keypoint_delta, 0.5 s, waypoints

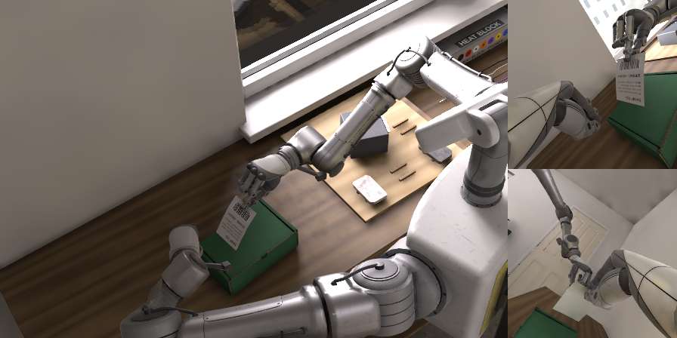R -140 1404 1109, -63 57 -53, -43 -82 -38, 0, tips 17 43 134, 18 55 135, 7 49 68, -11 47 60. L -269 1448 1008, -6 95 30, 21 31 -93, 0, tips 17 -44 134, 25 -55 135, 7 -53 135, -11 -44 65. Base. Camera 2383, -6 75 66, 100 8 0

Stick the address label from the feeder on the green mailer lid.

R499515501502504501498497498t502512495i502487495m500499501r500500500 L506503505499501500499501500t500497499i499503499m500501499r500500500 B500500500
